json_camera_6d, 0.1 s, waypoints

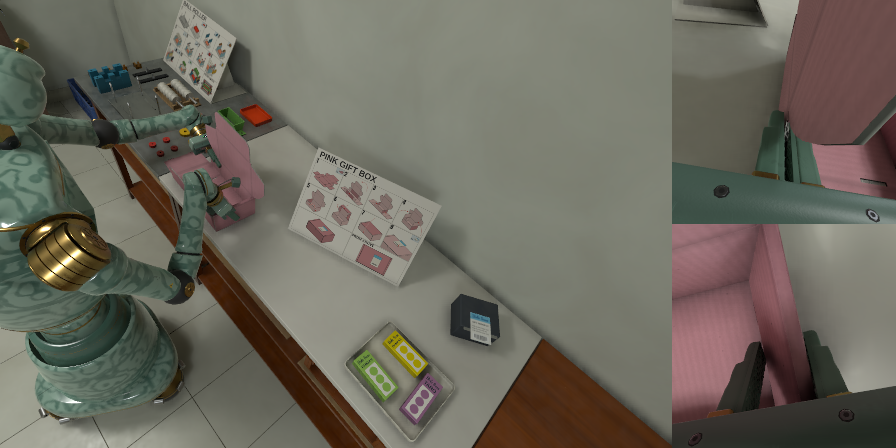R -349 -36 1193, 19 37 91, 64 65 -40, 35. L -420 -220 1291, 56 82 -10, -74 44 -50, 3. Base. Camera 981, 17 -62 -76
{"right": {"position": [-0.349, -0.036, 1.193], "rotation": [0.740, -0.663, 0.112, 0.645, 0.653, -0.397], "gripper": 0.035}, "left": {"position": [-0.420, -0.220, 1.291], "rotation": [0.372, -0.351, -0.860, -0.742, 0.444, -0.502], "gripper": 0.003}, "base": [0.000, 0.000, 0.000]}

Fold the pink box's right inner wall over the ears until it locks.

{"right": {"position": [-0.346, -0.032, 1.192], "rotation": [0.741, -0.656, 0.145, 0.652, 0.649, -0.392], "gripper": 0.032}, "left": {"position": [-0.417, -0.215, 1.289], "rotation": [0.368, -0.346, -0.863, -0.754, 0.433, -0.495], "gripper": 0.000}, "base": [0.000, 0.000, 0.001]}
